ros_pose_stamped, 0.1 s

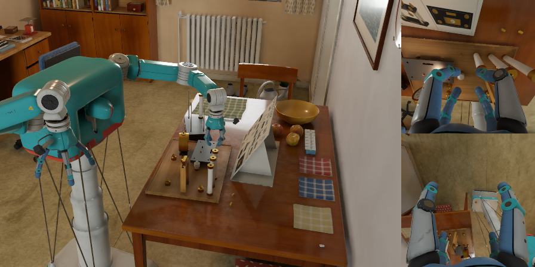R 360 -483 1209, -1 0 -100, -76 65 1, 126, tips 0 -73 123, 72 0 123, 0 72 123, -72 0 123. L 521 265 940, -1 1 -100, 88 -47 -1, 42, tips 0 27 123, 27 0 123, 0 -28 123, -27 0 123. Base. Camera 1065 -1227 1847, -33 81 -48, 92 39 2
right_pose: {position: {x: 0.3603, y: -0.4830, z: 1.2086}, orientation: {x: 0.420, y: -0.907, z: -0.002, w: 0.003}}
right_gripper: {position: 0.1261}
right_thumb: {thumb_x: 0.0000, thumb_y: -0.0726, thumb_z: 0.1232}
right_index: {index_x: 0.0724, index_y: 0.0000, index_z: 0.1233}
right_middle: {middle_x: 0.0000, middle_y: 0.0724, middle_z: 0.1233}
right_ring: {ring_x: -0.0724, ring_y: 0.0000, ring_z: 0.1233}
left_pose: {position: {x: 0.5208, y: 0.2652, z: 0.9399}, orientation: {x: -0.859, y: -0.513, z: 0.001, w: 0.005}}
left_gripper: {position: 0.0420}
left_thumb: {thumb_x: 0.0000, thumb_y: 0.0274, thumb_z: 0.1232}
left_index: {index_x: 0.0275, index_y: 0.0000, index_z: 0.1233}
left_middle: {middle_x: 0.0000, middle_y: -0.0281, middle_z: 0.1229}
left_ring: {ring_x: -0.0273, ring_y: 0.0000, ring_z: 0.1231}
base: {forward: 0.0000, left: 0.0000, turn_left: 0.000}

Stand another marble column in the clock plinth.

right_pose: {position: {x: 0.3599, y: -0.4826, z: 1.2088}, orientation: {x: 0.420, y: -0.907, z: -0.003, w: 0.003}}
left_pose: {position: {x: 0.5328, y: 0.2426, z: 0.9354}, orientation: {x: -0.874, y: -0.487, z: 0.001, w: 0.005}}
left_gripper: {position: 0.0419}
left_thumb: {thumb_x: 0.0000, thumb_y: 0.0266, thumb_z: 0.1232}
left_index: {index_x: 0.0281, index_y: 0.0000, index_z: 0.1232}
left_middle: {middle_x: 0.0000, middle_y: -0.0282, middle_z: 0.1228}
left_ring: {ring_x: -0.0274, ring_y: 0.0000, ring_z: 0.1230}
